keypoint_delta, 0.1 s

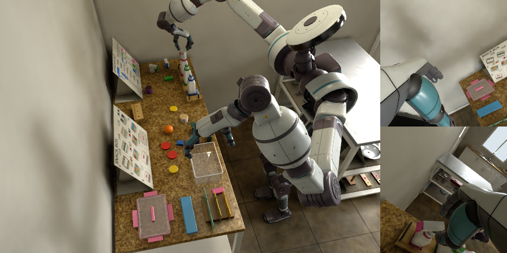R -81 1147 1817, 0 100 -1, 98 1 21, 38, tips 21 28 153, 33 87 155, 10 87 155. L 45 765 624, 0 100 0, 98 0 21, 119, tips 21 14 152, 30 -130 154, 6 -130 154. Base. Camera 1398, -2 73 68, 100 3 0

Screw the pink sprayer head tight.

R500499499510500474490500532t500500500i500500500m500499499 L500500500 B500500500
